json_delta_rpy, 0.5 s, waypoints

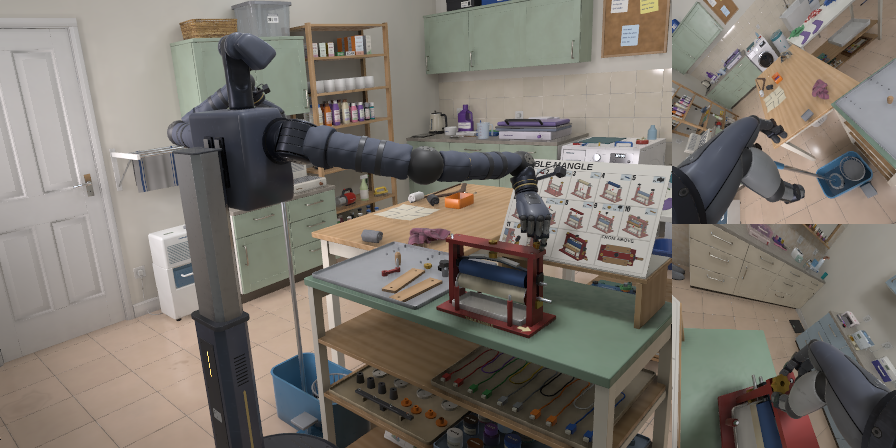R 472 -682 234, 0 0 -100, -68 -73 0, 13, tips 14 26 124, 15 65 126, 7 44 64, -10 41 57, -22 41 52. L 411 345 512, 0 1 -100, -100 0 0, 75, tips 15 -2 125, 24 -92 125, 6 -92 126, -10 -40 66, -21 -40 59. Base. Camera -815 -1356 701, 63 73 -26, 74 -67 -8

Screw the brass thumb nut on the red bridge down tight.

{"right": {"position": {"x": -0.5, "y": 0.6, "z": 0.4}, "rotation": {"roll": 0.0, "pitch": 0.1, "yaw": 11.9}, "grip": 0.22, "thumb": {"thumb_x": 1.5, "thumb_y": -4.7, "thumb_z": 0.0}, "index": {"index_x": 0.0, "index_y": 7.4, "index_z": 0.0}, "middle": {"middle_x": 0.0, "middle_y": -0.5, "middle_z": 6.6}, "ring": {"ring_x": 0.0, "ring_y": 0.0, "ring_z": 3.8}, "little": {"little_x": 0.4, "little_y": -1.0, "little_z": 4.0}}, "left": {"position": {"x": -0.3, "y": 0.5, "z": 0.0}, "thumb": {"thumb_x": 0.0, "thumb_y": 0.1, "thumb_z": 0.0}, "index": {"index_x": 0.0, "index_y": 0.0, "index_z": -0.1}, "middle": {"middle_x": 0.0, "middle_y": -0.2, "middle_z": 0.0}, "ring": {"ring_x": 0.0, "ring_y": -0.1, "ring_z": -0.2}, "little": {"little_x": -0.4, "little_y": 0.0, "little_z": -0.7}}}
